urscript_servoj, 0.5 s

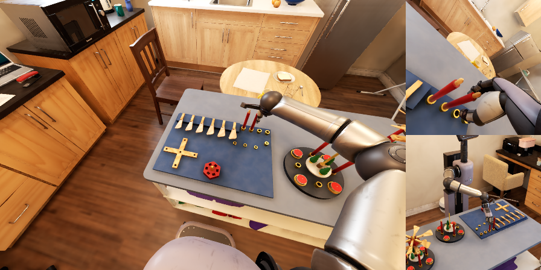R joints 101 35 68 83 -115 -61 74, 631 -134 110, 0 0 -100, 96 -27 0, 27, tips 13 19 105, 20 59 105, 5 59 105, -9 34 55. Torso joints 743. Base. Camera 123 15 606, 58 13 -81, 23 -97 0
servoj([1.7666, 0.6190, 1.1884, 1.4524, -2.0130, -1.0647, 1.2924])
rq_move(168)
set_thumb([0.013, 0.019, 0.105])
set_index([0.020, 0.059, 0.105])
set_middle([0.005, 0.059, 0.105])
set_ring([-0.009, 0.034, 0.055])
set_torso([0.743])
set_base([0.000, 0.000, 0.0000])

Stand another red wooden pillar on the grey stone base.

servoj([1.7171, 0.5692, 1.1590, 1.4116, -2.0492, -1.0216, 1.3441])
rq_move(225)
set_thumb([0.013, 0.029, 0.105])
set_index([0.020, 0.051, 0.105])
set_middle([0.005, 0.048, 0.106])
set_ring([-0.009, 0.034, 0.056])
set_base([0.000, 0.000, -0.0001])
